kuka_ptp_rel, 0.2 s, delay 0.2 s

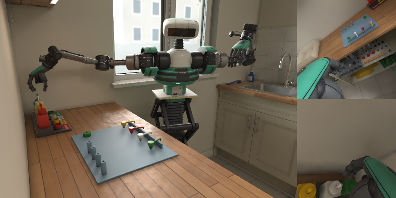R joints 104 120 -83 76 49 -85 59, 105 -842 204, 0 -1 -100, -27 -96 1, 46, tips 14 16 124, 24 77 125, 6 77 125, -10 40 66, -21 40 59. L joints 107 91 -64 129 128 -84 -15, 298 236 338, 0 0 -100, -46 89 0, 96, tips 15 12 123, 21 -106 124, 4 -106 125, -13 -107 122, -28 -104 102. Torso joints 299. Base. Camera 1294 -510 438, -94 23 -26, 24 97 0

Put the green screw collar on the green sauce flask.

R: PTP_REL {A1 0.06, A2 1.13, A3 -2.27, A4 7.55, A5 1.46, A6 0.39, A7 2.29}
R: GRIP(48.8)
